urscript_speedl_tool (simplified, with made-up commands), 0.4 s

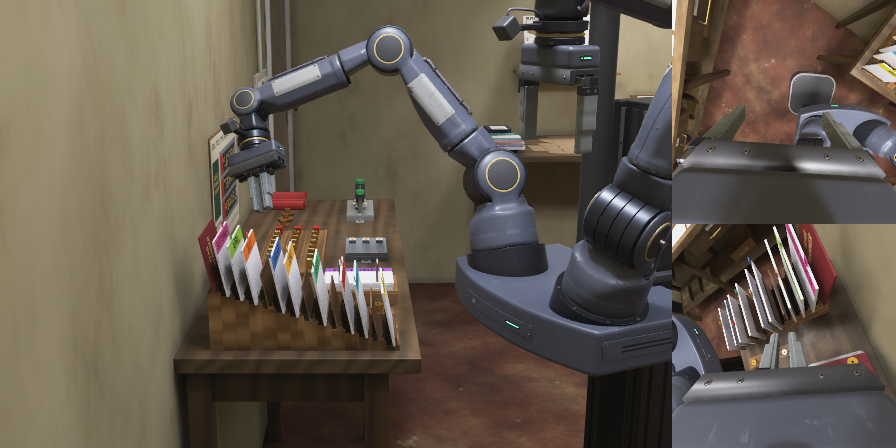R -151 386 1639, 14 80 -58, -90 35 27, 13. L 289 175 1115, 0 100 0, -37 0 93, 110. Base. Camera 619, 0 25 97, 100 1 0

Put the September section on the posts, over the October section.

right: speedl(in_tool([0.200, 0.074, 0.010, -0.22, -0.51, -0.71]), a=5)
right: rq_move(225)
left: speedl(in_tool([0.001, -0.001, 0.000, 0.00, 0.00, 0.00]), a=5)
left: rq_move(0)
set_base([0.000, 0.000, 0.000])
